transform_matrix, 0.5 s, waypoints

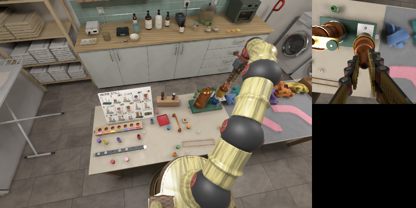R 717 -398 1161, 0 0 -100, 29 -96 -1, 16. Base. Camera 52 183 1895, 53 -2 -85, -3 -100 0
matrix: 0.958 0.286 -0.004 0.717 0.286 -0.958 0.005 -0.398 -0.003 -0.006 -1.000 1.161; gripper: 0.016
base: 0.000 0.000 0.000

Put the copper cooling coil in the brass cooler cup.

matrix: 0.958 0.285 -0.003 0.717 0.285 -0.958 0.005 -0.399 -0.002 -0.005 -1.000 1.129; gripper: 0.000
